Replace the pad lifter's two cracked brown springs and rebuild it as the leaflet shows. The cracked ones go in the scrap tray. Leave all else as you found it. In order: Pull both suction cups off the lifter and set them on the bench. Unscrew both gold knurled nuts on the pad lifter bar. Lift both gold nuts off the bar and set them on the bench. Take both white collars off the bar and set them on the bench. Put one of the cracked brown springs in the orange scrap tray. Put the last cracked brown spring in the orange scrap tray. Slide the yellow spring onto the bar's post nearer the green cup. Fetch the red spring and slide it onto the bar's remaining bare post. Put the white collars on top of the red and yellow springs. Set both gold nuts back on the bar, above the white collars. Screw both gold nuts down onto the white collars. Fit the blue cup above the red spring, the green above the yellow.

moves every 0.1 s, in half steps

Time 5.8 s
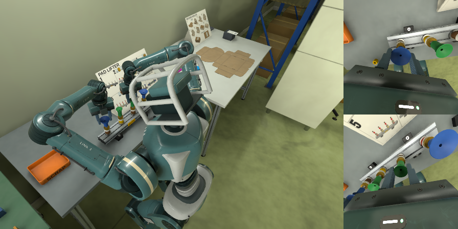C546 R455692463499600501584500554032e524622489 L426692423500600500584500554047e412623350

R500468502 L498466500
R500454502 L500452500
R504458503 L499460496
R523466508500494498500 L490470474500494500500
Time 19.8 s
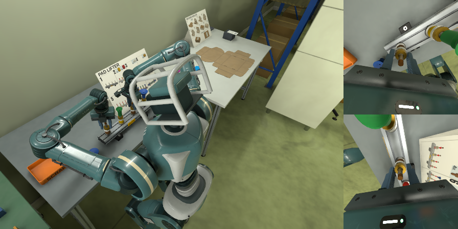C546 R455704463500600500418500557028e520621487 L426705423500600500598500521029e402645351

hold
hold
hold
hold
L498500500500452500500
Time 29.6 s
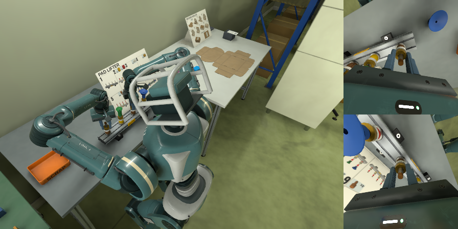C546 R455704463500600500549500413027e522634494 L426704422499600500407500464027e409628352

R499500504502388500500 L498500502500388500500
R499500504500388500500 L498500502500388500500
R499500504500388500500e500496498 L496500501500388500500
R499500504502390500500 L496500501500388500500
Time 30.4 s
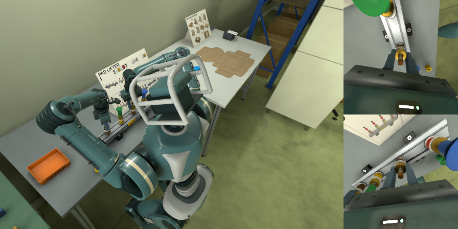C546 R455704463500600500576500565027e522633494 L426704423500600501554501416027e419616355

R497500504502388500500 L496500499498388500500
R497500504502388500500 L496500499498392500500
R497500504500388500500 L496502499498422500500
R497500504500394500500 L496502497498460500500
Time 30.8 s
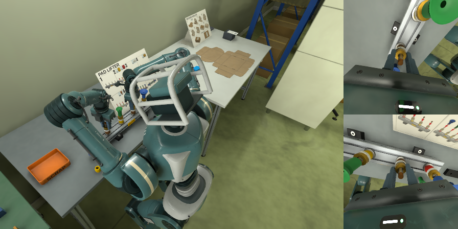C546 R455704463500600500503500600027e522634495 L426704423500600501594500466027e426610358

R497500504502424500500 L496502497498484500500
R497500504502462500500
R498500502500486500500
hold
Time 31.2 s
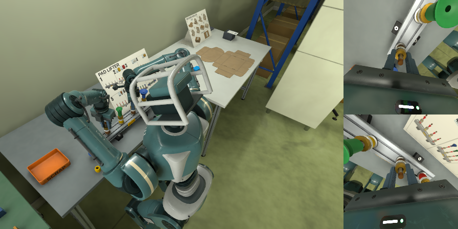C546 R455704463500600500476500597027e522635495 L426704423500600501596500470027e426610358

L496502497498500500500
hold
R498500502502502500510 L496502497498500500510
hold
hold
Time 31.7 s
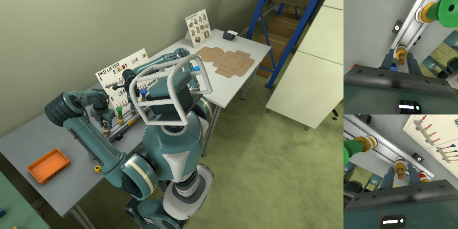C546 R454704463500600501476499597037e522635495 L426704423500600500596500471037e426610358

R500500500 L500500500500502500500
R500500500500508502500
R500500500500546502500
R500500500500588500500e501490496 L500500500500508500500
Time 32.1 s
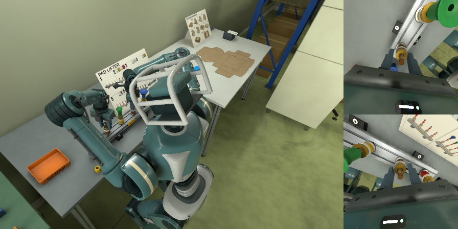C546 R454704464499600501500499600037e522634495 L426704423500600500595500470037e426610358

R500500500498606500500 L500500500500546500500
R500500500498610500500 L500500500500588500500
R500500500500612500500e499482492 L500500500500608500500
R500500498500612500500 L500500500500612500500
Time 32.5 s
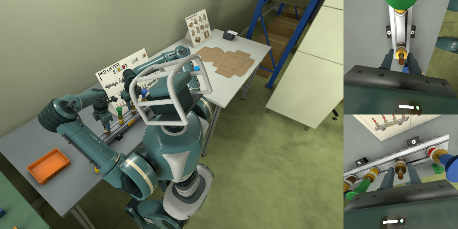C546 R455704463500600500573500568037e522631493 L426704422500600500558500419037e421614356

R500500500500610500500 L500500500500612500500
R500500500500612500500e500482490 L500500500500612500500
R500500500500612500500 L500500500500610500500
R500500500500610500500 L500500500500610500500e479524493
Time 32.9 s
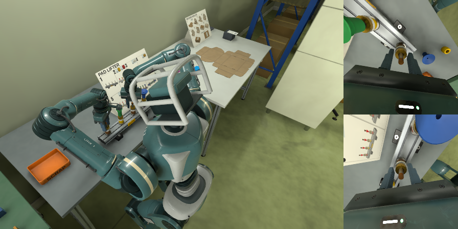C546 R455704463500600500600500502037e521627491 L426704423500600500489500401037e414621354

R500500500500612500500 L502500500502612500500
R500500500500612500500e500494498 L502500500502612500500
R500500500500612500500e502502502 L500502500500610500500
R500500502500612500500e503506505 L500500500500610500500
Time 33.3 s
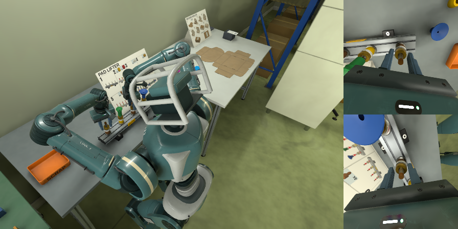C546 R455704464500600500560500420037e521624489 L426704423499600500414500450037e410627352

R500500500500612500500e500500498 L500500500500612500500
R500500498500610500500e500500500 L500500500500612500500
R500500500502612500500e500498500 L500500500500614500500
R500500500502606500500e500500500 L500500500500612500500
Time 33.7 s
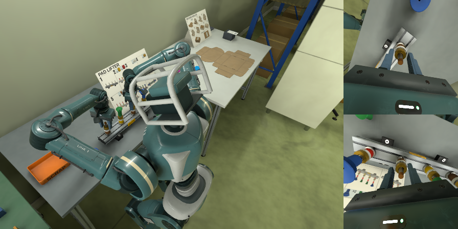C546 R455704464500600501482501402037e521624489 L426704422499600500405499531037e407633351

R500500500500576500500e501506504 L500500500500610500500
R500500500500544500500 L500500500500606500500
R500500500500526500500 L500500500500576500500
R500500500500520500500 L500502500500544500500
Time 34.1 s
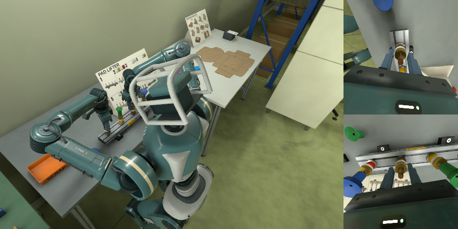C546 R454704463500600501451500413037e521624489 L426704422500600500443500582037e405637351

R500500500500512500500 L500500500500526500500
R500500500500504500463 L500500500500520500463
hold
hold
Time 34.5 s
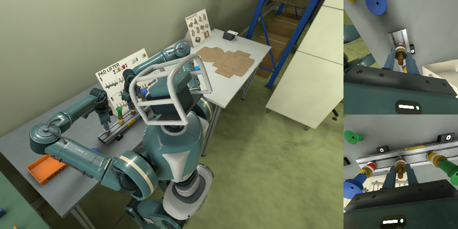C546 R454704463500600500448500415027e521624489 L426704422500600500453500588027e404638351

L500500502500500500500
R502500500500492500500 L500500502500492500500e504492501
R500500500500452500500e502516510 L500500502500454500500e506484501
R500498500500412500500 L500498502500412500500
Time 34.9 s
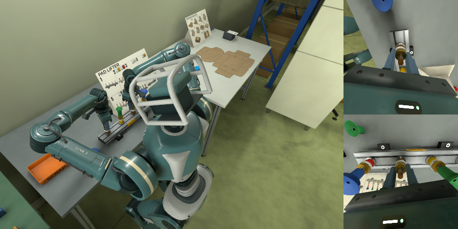C546 R454704463500600500469500405027e521625490 L426704422500600500435500576027e405636351

R502498502500392500500 L500498502500390500500
R502498502500388500500e504524515 L500498502500386500500
R502498502500388500500 L500496502500386500500
R502496502500388500500e502522510 L500496502500386500500e516470502
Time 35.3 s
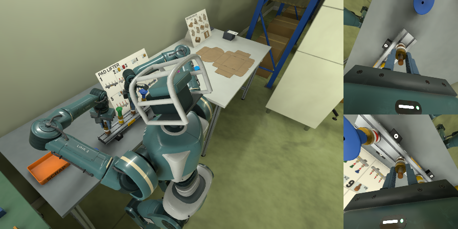C546 R454704463500600500549500413027e522630493 L426704422500600500400500504027e407632351

R501496504500388500500 L497496504500386500500
R501496504500388500500e502522510 L497496504500386500500
R499494504502390500500e501506504 L497494504500386500500
R499494504502388500500 L498494502500386500500
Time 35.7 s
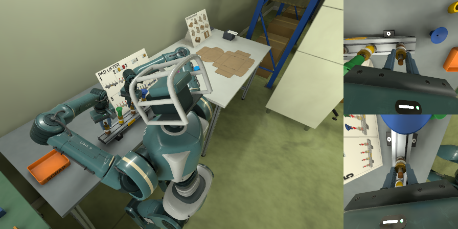C546 R455703463500600500598500478027e522633494 L426704422500600500430500428027e410626352

R499494504502388500500 L496494501500386502500
R499494506502388500500e502494498 L496494501500386502500
R499492506502388500500 L496492501500386502500
R499492506502390500500 L496492501500390502500e531464509
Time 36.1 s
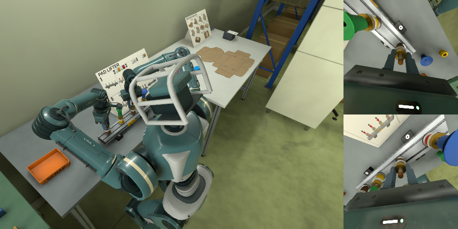C546 R455703463500600500582500558027e522633494 L426703423500600500506500400027e414621353

R497492506502390500500e501490496 L496494501500408502500e529468507
R497492504502396500500e501486494 L496498499500432502500
R497496504502430500500e500496498 L496498499500462500500
R497498504500466500500
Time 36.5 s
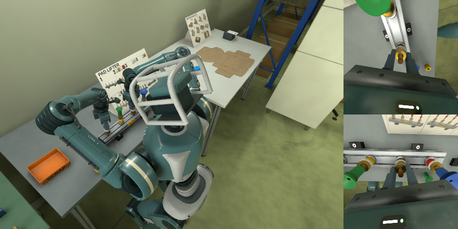C546 R455702463500600500532500595027e522633494 L426703423500600501546500411027e419616355

hold
hold
hold
R497484504 L498484500
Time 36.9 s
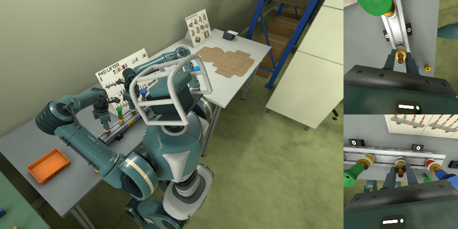C546 R455702463500600500530500596027e522633494 L426702423500600500546500411027e419616355

R497468504 L498468500
R498460502 L498458500
R498458502 L498458500
R498458502 L498460500
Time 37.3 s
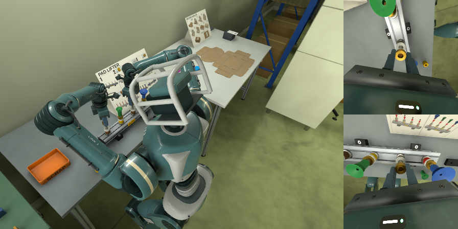C546 R455694463500600500530500595027e523630493 L426694423500600500546501411027e420613352

R504462503500504500500 L500462498500506500500
R526470500500520500500 L509466483500540500500
R549484499500540500500 L515476466500578500500
R567518500500554500500e559508513 L517502452500596500500
